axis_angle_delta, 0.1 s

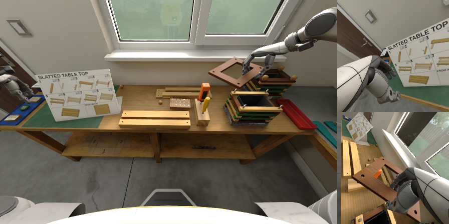R 622 -404 328, 0 0 -100, 77 64 0, 34, tips 15 27 134, 25 77 135, 7 77 135, -12 76 131. L 540 667 260, -1 0 -100, -80 -60 0, 44, tips 14 -21 134, 25 -80 135, 6 -81 136, -11 -82 131. Base. Head 0 49. Camera 130 -7 614, 66 0 -75, 0 -100 0

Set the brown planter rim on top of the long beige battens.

right position: 0.2 0.4 0.1; rotation: -0.97 0.16 0.19 0.3; gripper: 1.9; thumb: 0.0 3.0 -1.0; index: -0.2 -2.0 -0.6; middle: -0.1 -0.7 -0.2; ring: 0.0 -0.6 -0.1
left position: 0.1 0.3 -0.3; rotation: -1.00 -0.03 0.06 0.3; gripper: 4.3; thumb: 0.0 0.0 0.0; index: 0.0 0.0 0.0; ring: 0.0 -0.1 0.0
base: -0.5 -0.9 -1.2
head: -0.1 0.0
